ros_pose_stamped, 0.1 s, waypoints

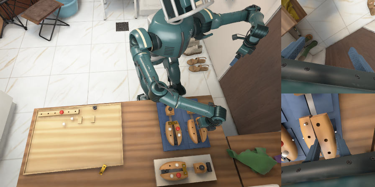R 576 -58 843, 0 0 -100, 32 95 0, 37. L 317 322 981, -1 0 -100, -39 92 0, 110. Base. Camera 653 -509 1756, -41 21 -89, 43 90 2
right_pose: {position: {x: 0.5764, y: -0.0579, z: 0.8431}, orientation: {x: -0.162, y: -0.987, z: 0.000, w: 0.000}}
right_gripper: {position: 0.0374}
left_pose: {position: {x: 0.3175, y: 0.3216, z: 0.9807}, orientation: {x: 0.199, y: -0.980, z: 0.000, w: 0.004}}
left_gripper: {position: 0.1100}
base: {forward: 0.0000, left: 0.0000, turn_left: 0.000}

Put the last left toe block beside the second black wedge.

right_pose: {position: {x: 0.5762, y: -0.0577, z: 0.8179}, orientation: {x: -0.162, y: -0.987, z: 0.000, w: 0.000}}
right_gripper: {position: 0.0000}
left_pose: {position: {x: 0.3170, y: 0.3216, z: 0.9809}, orientation: {x: 0.199, y: -0.980, z: 0.000, w: 0.004}}
base: {forward: -0.0001, left: -0.0004, turn_left: 0.000}
